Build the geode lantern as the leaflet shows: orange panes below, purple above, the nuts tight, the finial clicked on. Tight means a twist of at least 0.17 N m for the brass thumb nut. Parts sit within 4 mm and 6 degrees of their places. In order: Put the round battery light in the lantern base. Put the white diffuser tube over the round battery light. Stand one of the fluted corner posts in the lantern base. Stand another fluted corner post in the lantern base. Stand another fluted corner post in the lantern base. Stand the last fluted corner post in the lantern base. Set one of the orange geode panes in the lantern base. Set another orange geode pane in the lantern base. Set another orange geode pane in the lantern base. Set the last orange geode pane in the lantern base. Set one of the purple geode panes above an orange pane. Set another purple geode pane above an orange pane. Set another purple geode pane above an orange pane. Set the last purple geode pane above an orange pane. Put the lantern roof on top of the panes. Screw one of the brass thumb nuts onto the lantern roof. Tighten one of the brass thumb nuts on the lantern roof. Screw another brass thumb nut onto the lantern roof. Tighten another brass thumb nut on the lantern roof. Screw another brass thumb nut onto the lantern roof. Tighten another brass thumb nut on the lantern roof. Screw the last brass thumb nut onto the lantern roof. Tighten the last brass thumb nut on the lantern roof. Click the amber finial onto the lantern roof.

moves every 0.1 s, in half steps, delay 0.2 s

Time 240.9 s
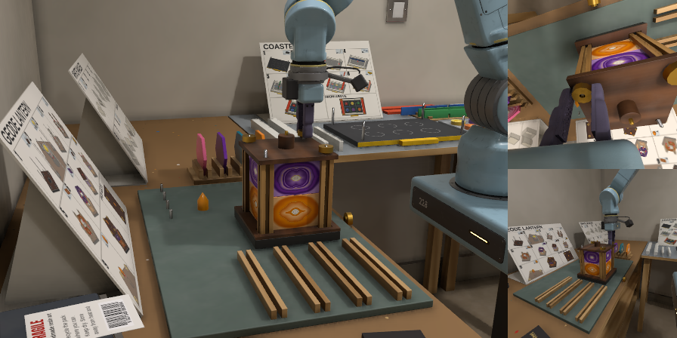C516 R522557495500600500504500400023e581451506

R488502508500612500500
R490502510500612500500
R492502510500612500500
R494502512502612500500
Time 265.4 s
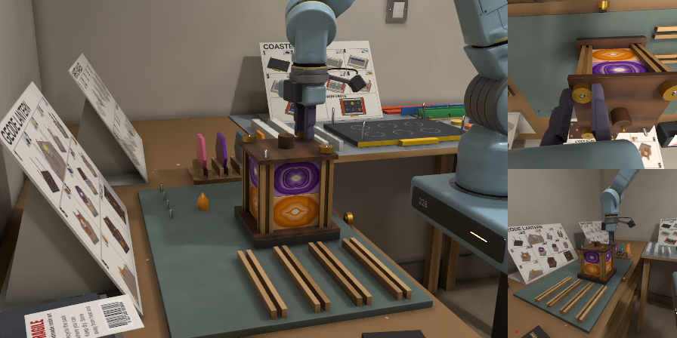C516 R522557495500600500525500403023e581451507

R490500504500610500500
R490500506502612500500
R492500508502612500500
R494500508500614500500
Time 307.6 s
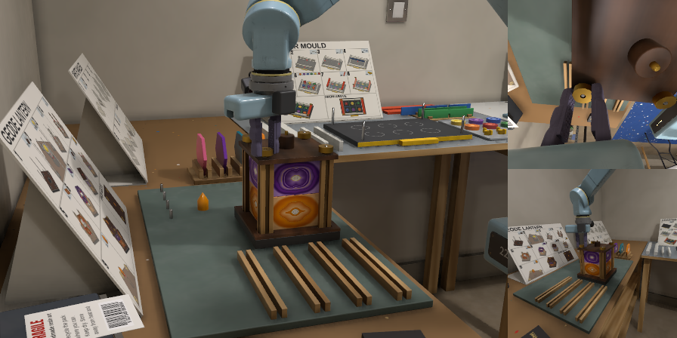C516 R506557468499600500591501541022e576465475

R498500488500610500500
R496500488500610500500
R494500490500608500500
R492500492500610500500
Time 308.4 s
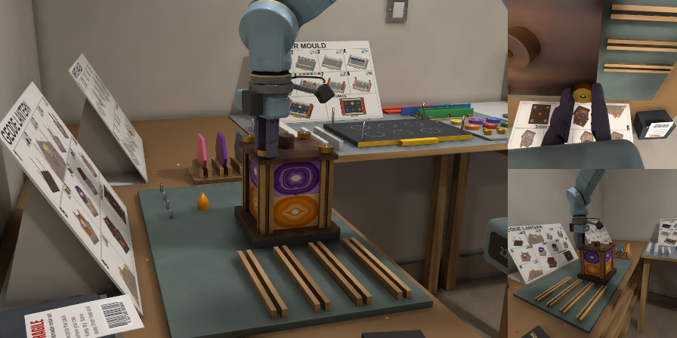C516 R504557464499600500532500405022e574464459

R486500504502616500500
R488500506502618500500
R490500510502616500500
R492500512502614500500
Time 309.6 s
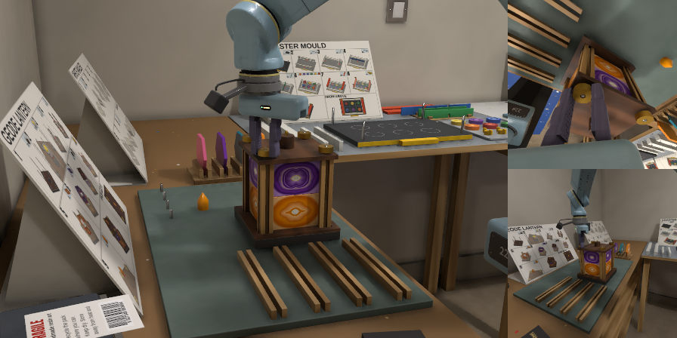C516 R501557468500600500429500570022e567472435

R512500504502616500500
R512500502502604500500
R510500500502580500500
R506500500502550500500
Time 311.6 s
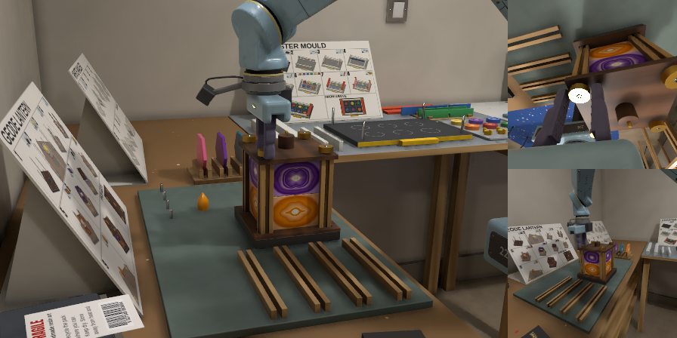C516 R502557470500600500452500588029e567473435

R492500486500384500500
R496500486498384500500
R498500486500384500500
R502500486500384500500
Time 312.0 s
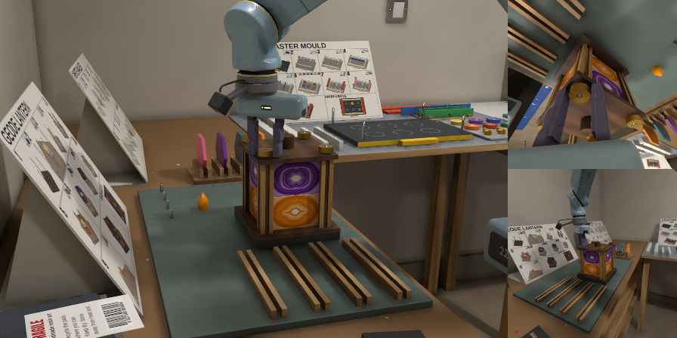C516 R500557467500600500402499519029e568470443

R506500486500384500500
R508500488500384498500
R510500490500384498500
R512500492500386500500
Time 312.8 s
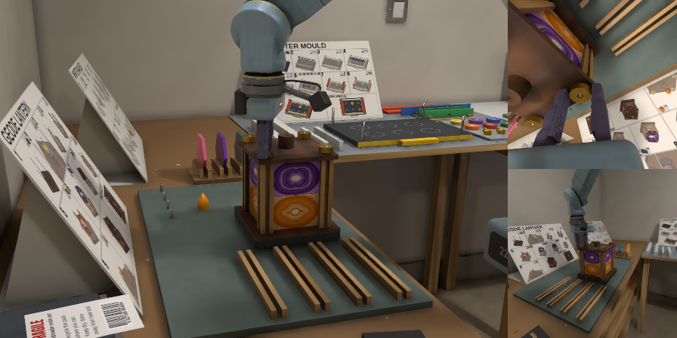C516 R503557463500600501501501400029e573464458

R512500508500390500500
R510500508500390500500
R508500510500390500500
R504500514500394500500
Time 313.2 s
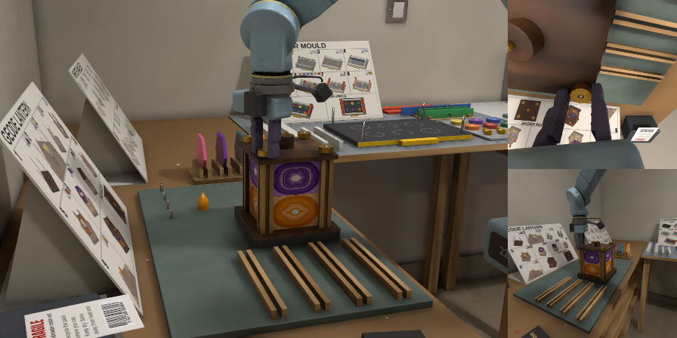C516 R506557464500600500577501436029e575463466

R502500514500394500500
R498500514500394500500
R498500514500394500500
R494500512500396500500
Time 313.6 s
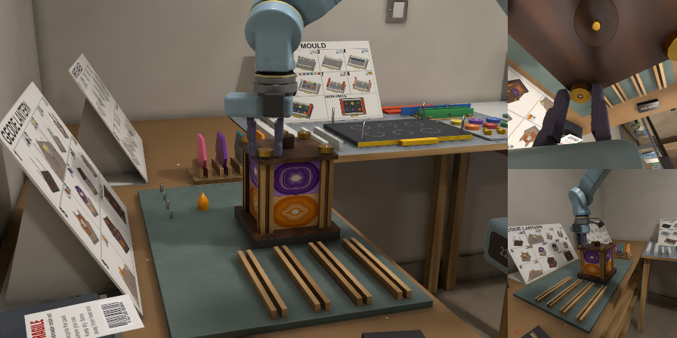C516 R507557467500600501599500513029e576464474

R492500510498396498500
R492500506498410498500
R492500502500428500500
R494500500500458500500
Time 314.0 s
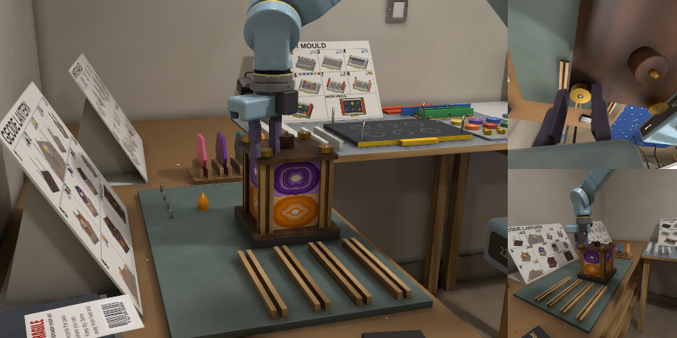C516 R505557470500600501561500579029e575467481

R496502498500484500500
hold
hold
R500500500500502500490
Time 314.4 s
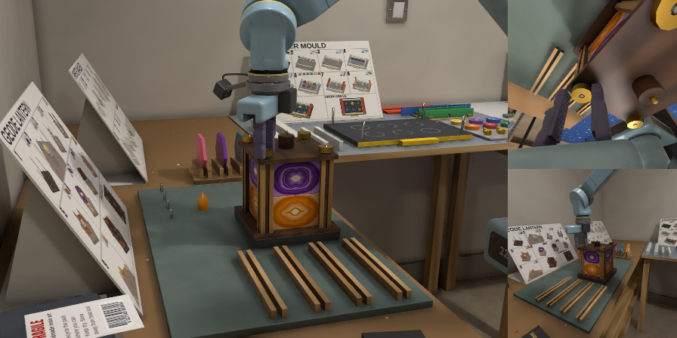C516 R504557469499600501537499593029e575468482

hold
hold
hold
R502498500500500500494
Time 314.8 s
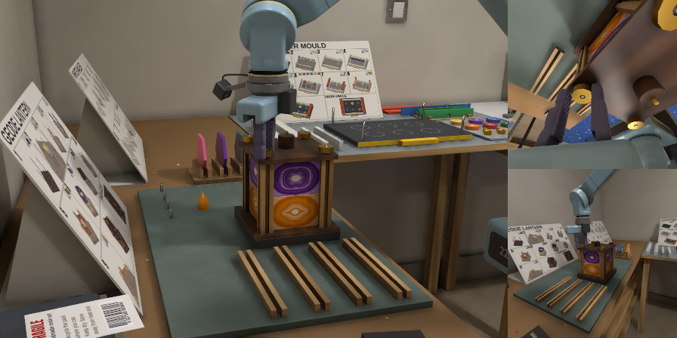C516 R504557469499600501538499593022e575468482

hold
hold
R504498500500522500500
R506498498500554500500
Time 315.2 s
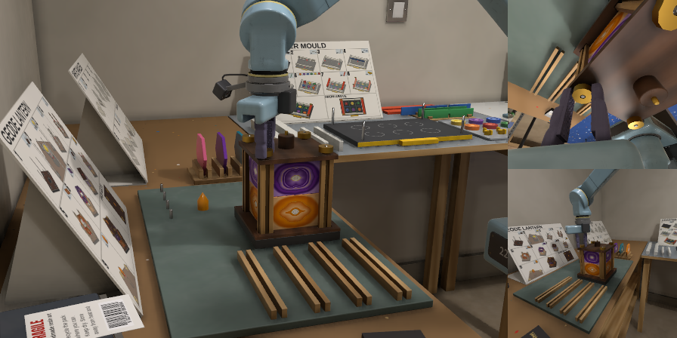C516 R504557469499600501538499593022e575468482

R508500496500582500500
R508500492500598500500
R506500490500608500500
R504498490500610500500
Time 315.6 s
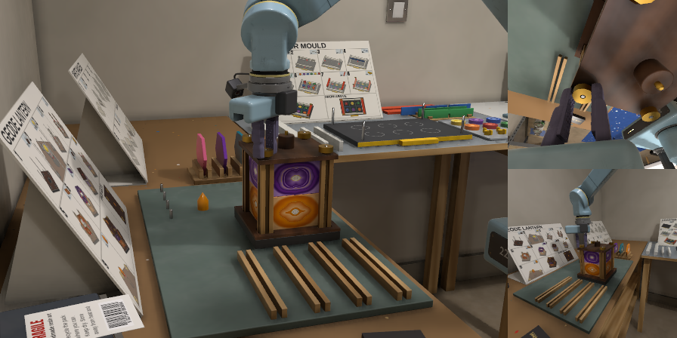C516 R505557469500600501575500566022e575466477

R502498488500610500500
R500498488502608500500
R496498490502608500500
R494498490500608500500
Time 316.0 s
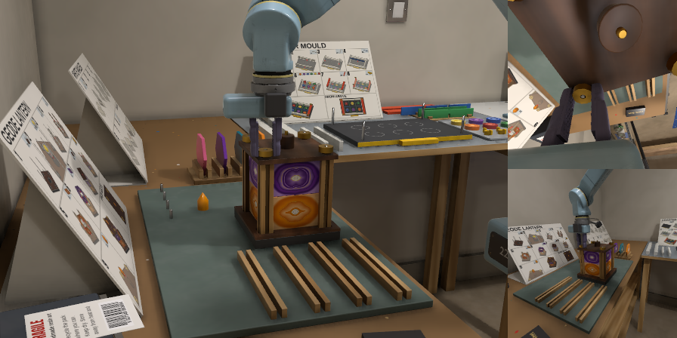C516 R506557466500600500599500489022e575464469

R492500492500610500500
R490500492502612500500
R488500494502612500500
R488500498502614500500
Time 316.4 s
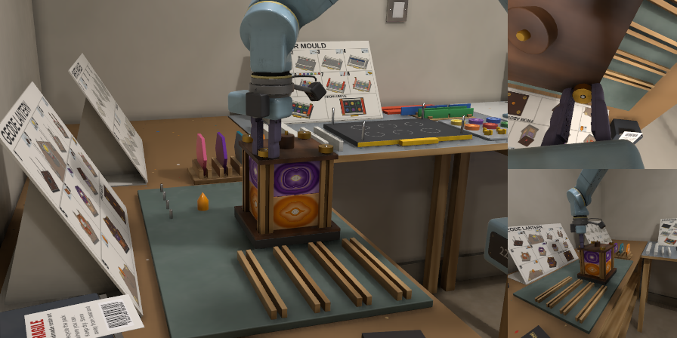C516 R505557464500600500558500419022e574464462

R486500500500614502500
R488500502502614502500
R488500506502614500500
R490498508500614500500
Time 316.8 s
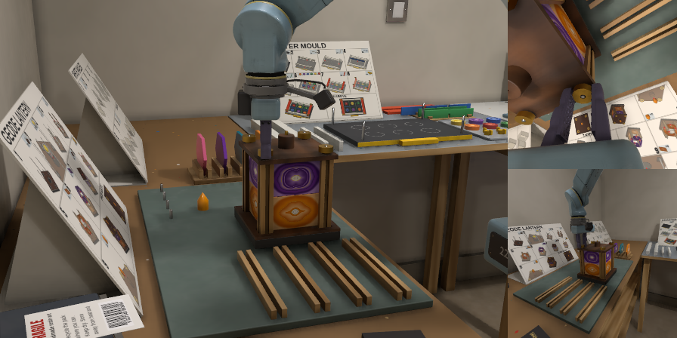C516 R503557464500600500476500403022e572465454

R492498510500614500500
R494498512500614500500
R496498512500616500500
R498498514502616500500
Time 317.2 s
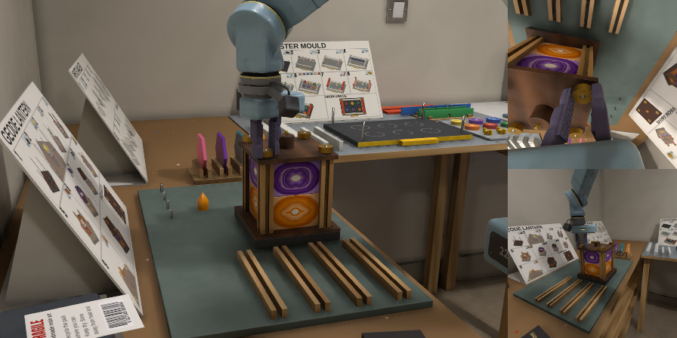C516 R501557465500600500410500456022e570468447

R502498514502614500500
R504498512500612500500
R506498512500614500500
R508498510500616500500
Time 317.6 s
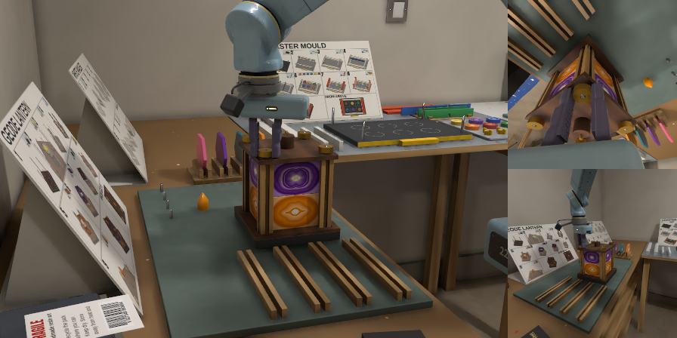C516 R500557467500600500409500541022e568471439

R510498508500614500500
R512498506502614500500
R512498502502604500500
R510498500500582500500
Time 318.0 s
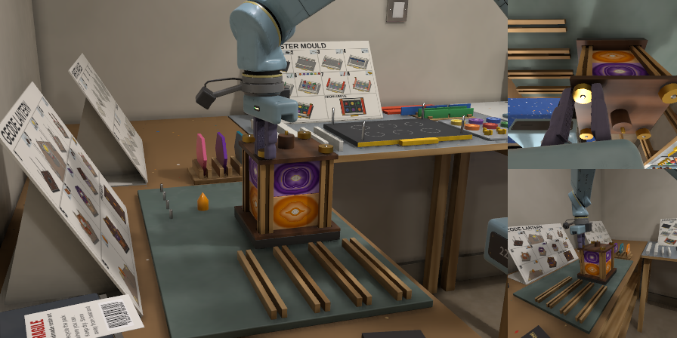C516 R502558469500600500473500596022e566475430

R506498500500554500500
R504498500500526500500
hold
hold
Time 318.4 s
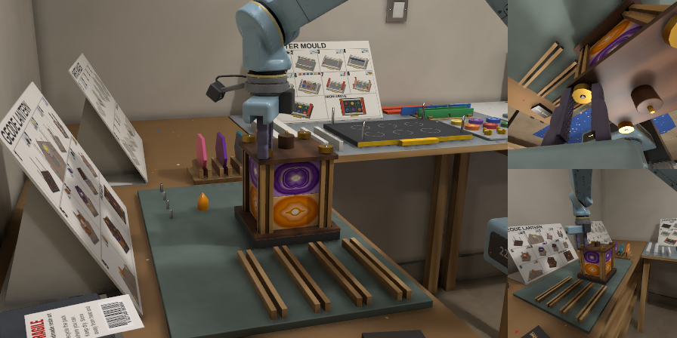C516 R504558469500600500527500596022e566478424

R502498500500498500515
R502498500500498500507
R500498500500500500500
hold
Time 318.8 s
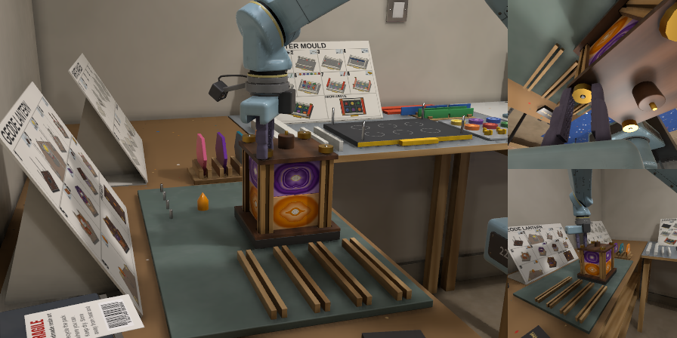C516 R504557469500600500527500596028e566478424

R500502500500498500500
R498502504500476500500
R496500506500448500500
R492500506500426500500
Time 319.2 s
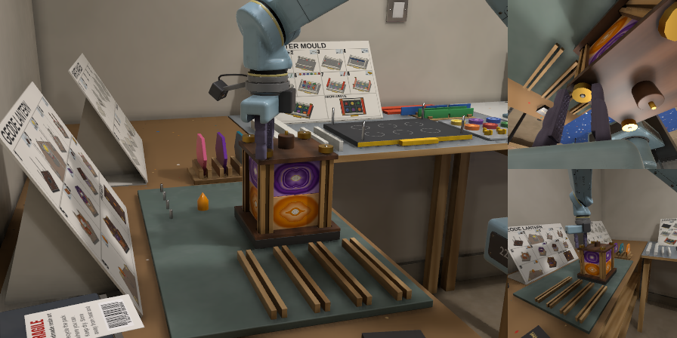C516 R504558469500600500525500597029e566478425

R488500500500410500500
R488500496500402498500
R490498494500398500500
R490498494500398500500
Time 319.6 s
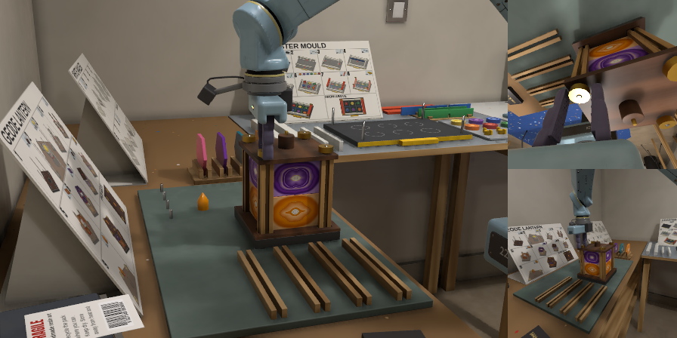C516 R502558470500600500466500594029e566474433

R490500492500400500500
R492502488500400500500
R496500488500402500500
R498498488500402498500
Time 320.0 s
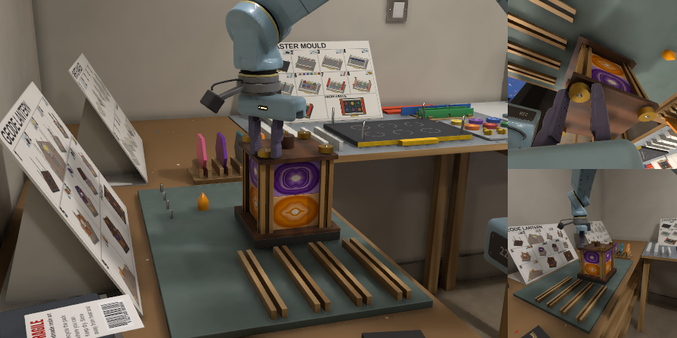C516 R500558468499600500410499543029e568470441

R500500488500402498500
R504500490500418500500
R508500494500438500500
R506500496500464500500
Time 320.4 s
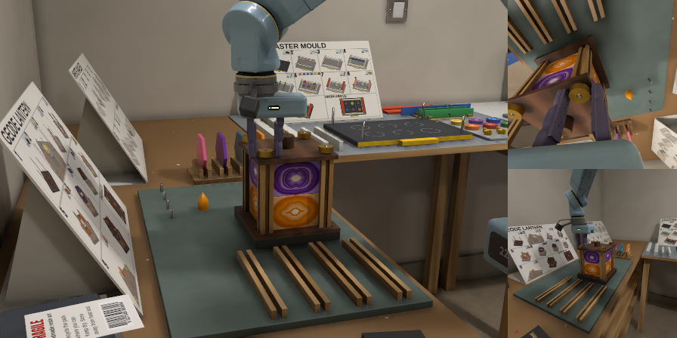C516 R500557466500600500404500471029e569468447

hold
hold
R500500502500500500470
hold
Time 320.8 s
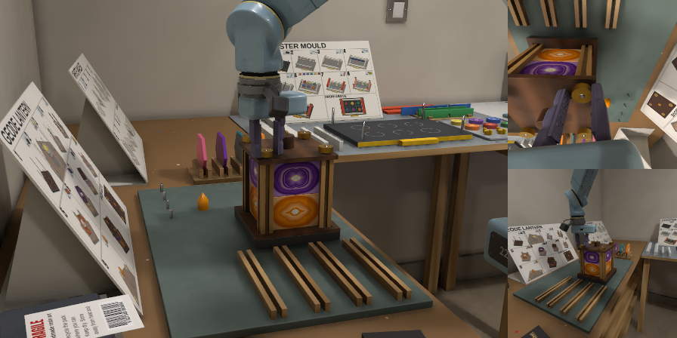C516 R501557465499600501413500450029e570467448

R500500500
hold
hold
hold
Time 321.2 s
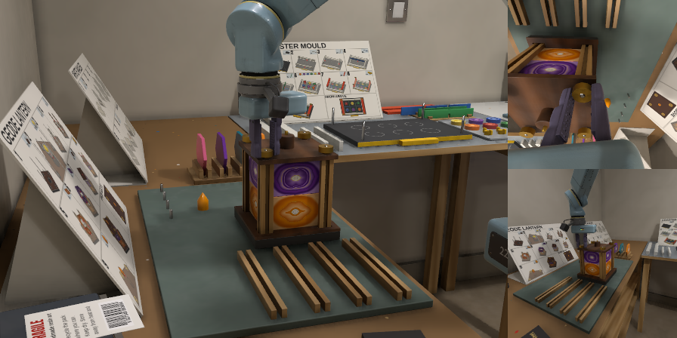C516 R501557465499600500413500450022e570467448

R498500500500502500500
R498500500500514500500
R498500502500528500500
R498500504500534500500
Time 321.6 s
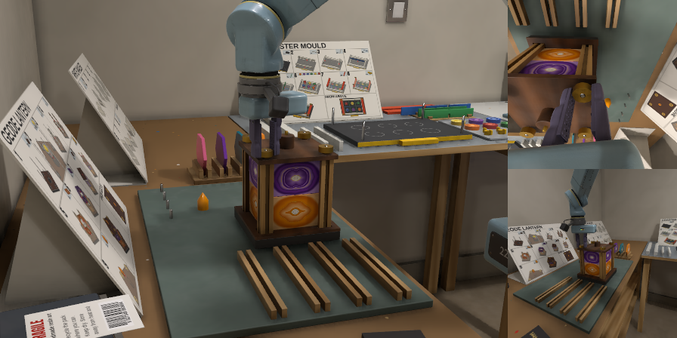C516 R501557465499600500412500452022e570467448

R498500504500534500500
R498500504500536500500
R498500504500536500500
R498500504500536500500
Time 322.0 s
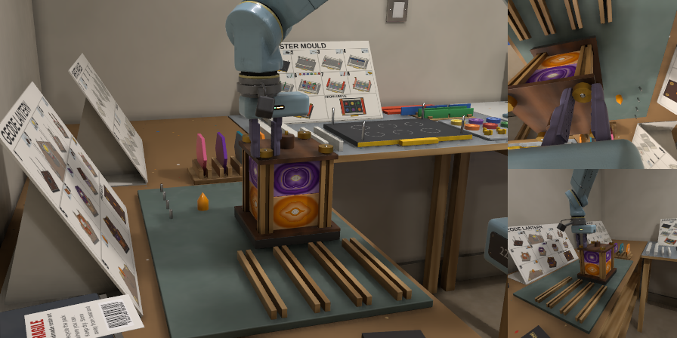C516 R500557466499600500403500476022e569468446

R498500504500536500500
R498500504500536500500
R500500504500536500500
R500500504500536500500
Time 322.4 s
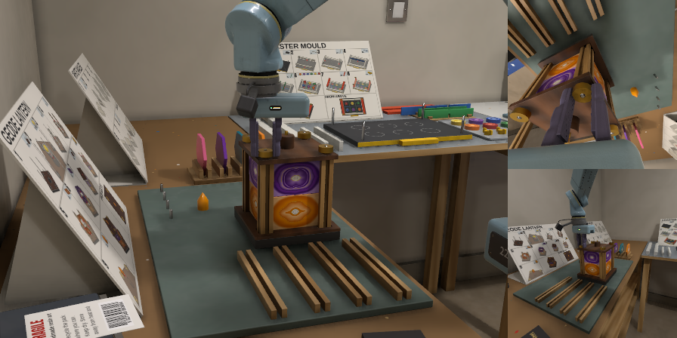C516 R500557467500600500400500503022e569469443

R500500504500536500500
R500500504500536500500
R500500504500536500500
R500500504500526500500
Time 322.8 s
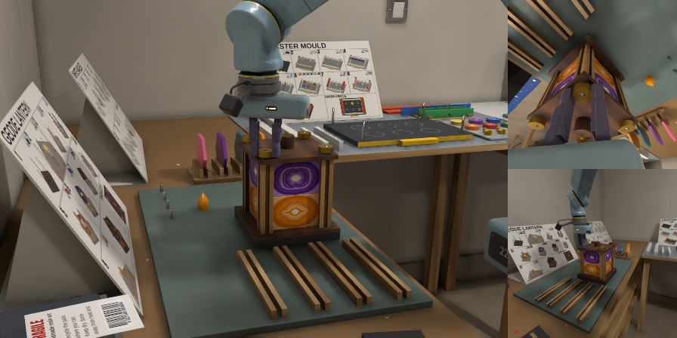C516 R500557467500600500404500529022e568470441

hold
R500500500500500500500
hold
hold
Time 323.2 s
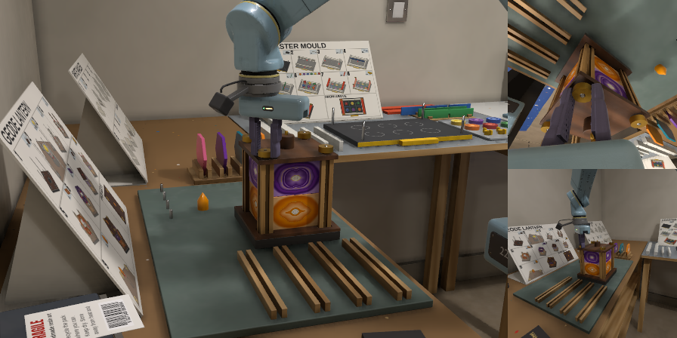C516 R501557468500600500409500542022e568470440

hold
hold
R500500500500498500516
hold
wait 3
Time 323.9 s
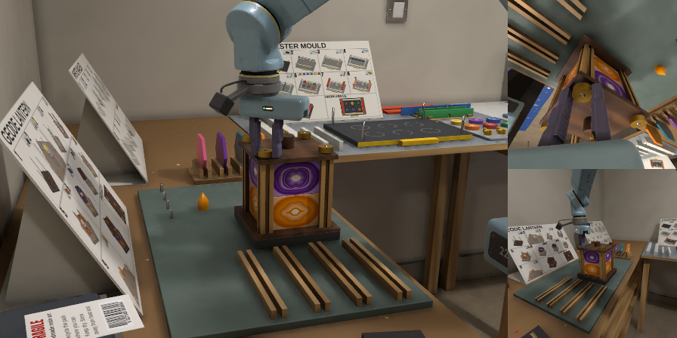C516 R501557468500600500409500541035e568470440

hold
R498478502
R494458506
R484460524500502500500
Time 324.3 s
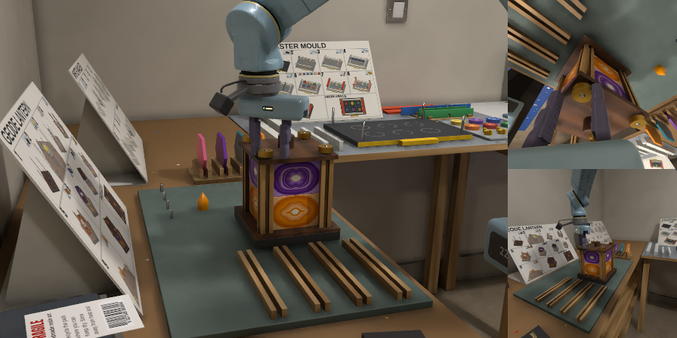C516 R500556468500600500409500541038e569470440

R467480546
R447498571500504500500
R435506589500506500500
R427508599500506500500
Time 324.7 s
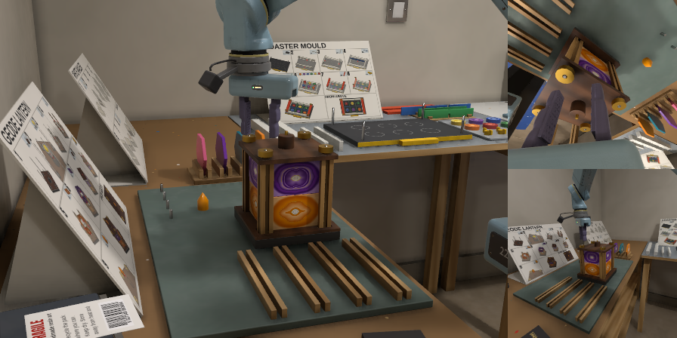C516 R493550477500600500410500543038e564473446

R429508601500504502500
R439512587500504502500
R449514571
R451518563500504502500
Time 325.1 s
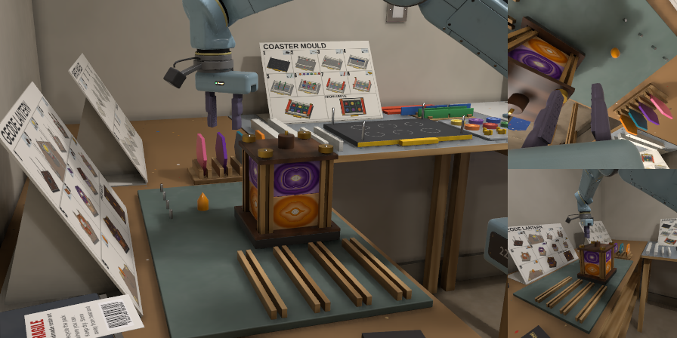C516 R478552498500600500411500546038e550489462

R461546554
R472578540
R484600520
R494606508
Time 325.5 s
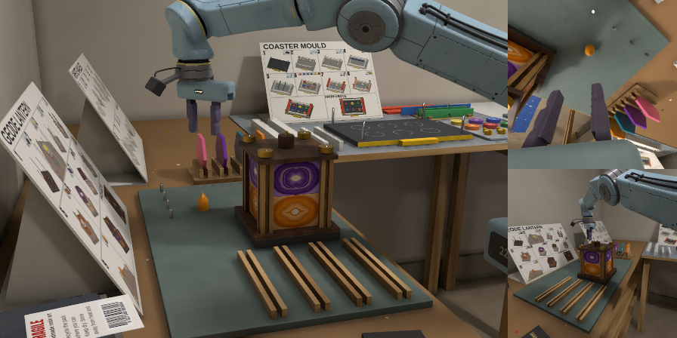C516 R470562509500600500412500548038e543507474

R500590500
R500564498
R500534498
hold
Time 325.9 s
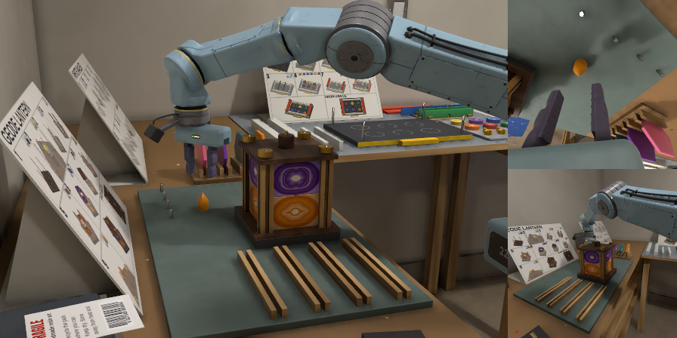C516 R469581510499600500412499548038e540514474

hold
hold
R504516500500502498500
R510534500
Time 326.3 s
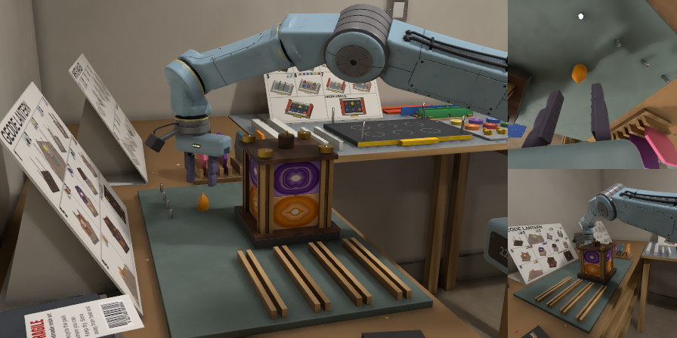C516 R469583510499600500412499548038e540515474

R508540498500502500500
R506536496
R506534496
R504532498
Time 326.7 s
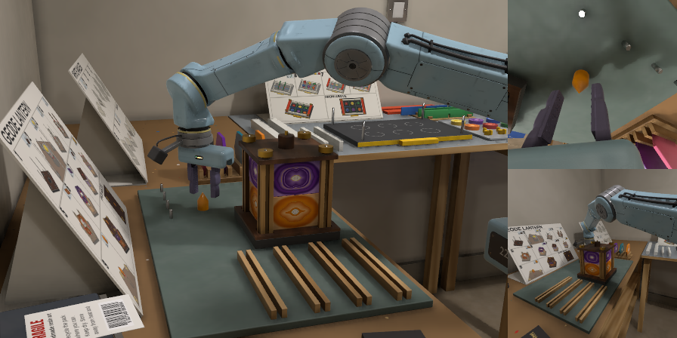C516 R470590510500600500413500549038e539516473

R502520498
hold
hold
R500498500
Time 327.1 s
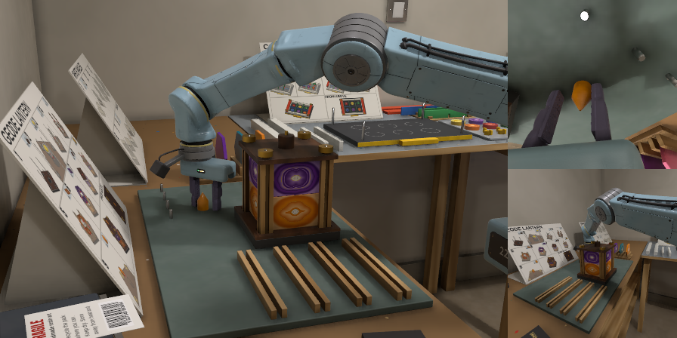C516 R471595509500600500413500549038e539518473

R500498500500500500462
hold
R500500500
hold
hold
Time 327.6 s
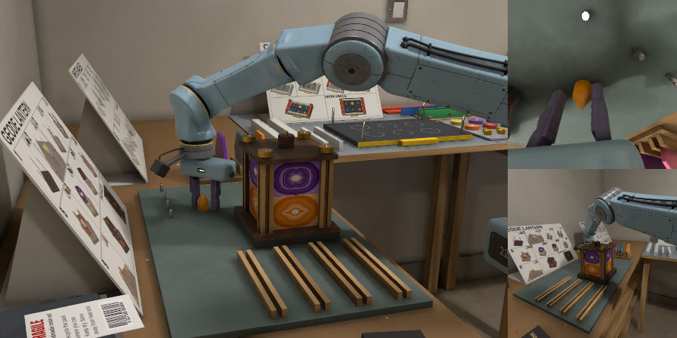C516 R471594509500600500413500549023e539518473

hold
hold
hold
R500474500
R500442500
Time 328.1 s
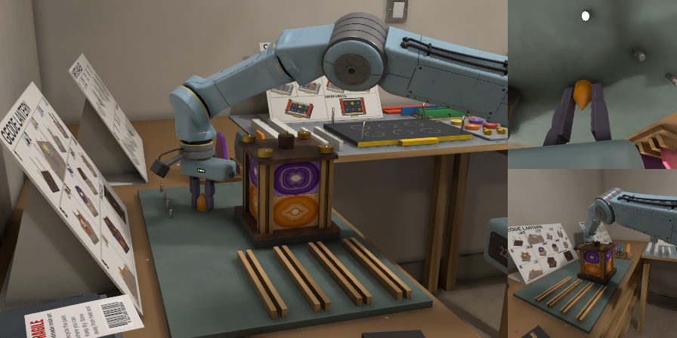C516 R471595509500600500413500549020e539518473

R500412500
R500394500
R502384500
R506384496
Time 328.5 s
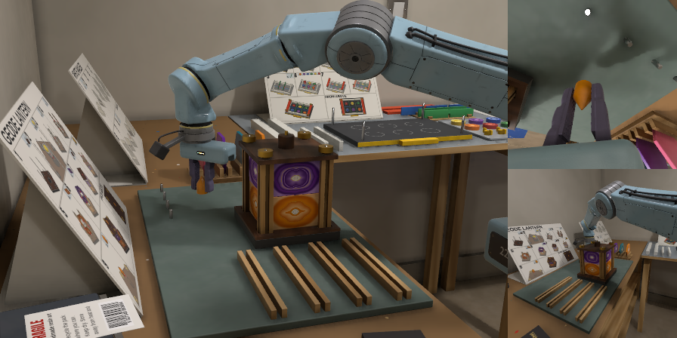C516 R471580509500600500413500549020e542509472

R526398480
R550416465
R569442455
R577464449
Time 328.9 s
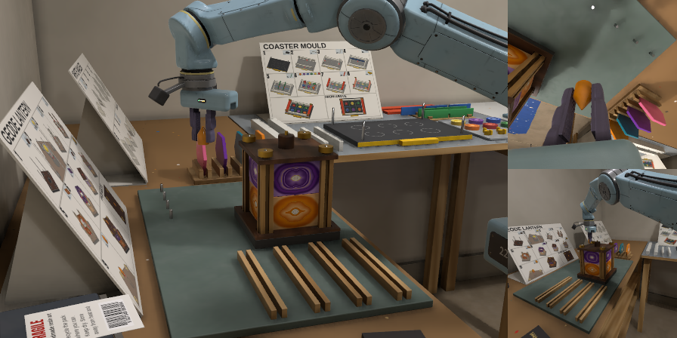C516 R475557506499600500413499549020e549493468

R583474443
R593474437
R595474437500498498500
R585476443
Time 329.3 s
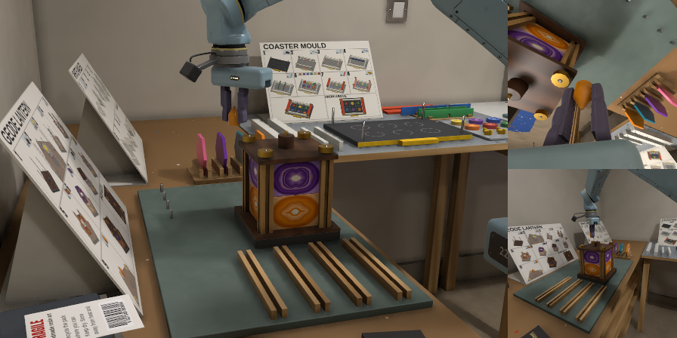C516 R492548495499600500413499549020e563473455

R563490457
R536510474
R516520488
R504514498
